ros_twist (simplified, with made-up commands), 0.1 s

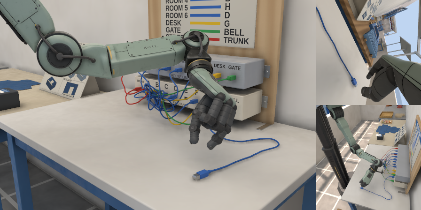R 266 -505 83, -55 20 -82, -42 -91 6, 15, tips 20 32 148, 21 81 150, 8 53 89, -14 48 80. Base. Camera -422 -690 366, 88 38 -27, 39 -92 -2

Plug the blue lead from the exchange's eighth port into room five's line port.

twist: {linear: {x: -0.026, y: -0.045, z: -0.085}, angular: {x: -0.02, y: -0.01, z: -0.44}}
gripper: {position: 0.016}
thumb: {thumb_x: 0.000, thumb_y: 0.000, thumb_z: 0.000}
index: {index_x: 0.000, index_y: 0.000, index_z: 0.000}
middle: {middle_x: 0.000, middle_y: 0.000, middle_z: 0.000}
ring: {ring_x: 0.000, ring_y: 0.000, ring_z: 0.000}
cmd_vel: {linear: {x: 0.000, y: 0.000}, angular: {z: 0.00}}
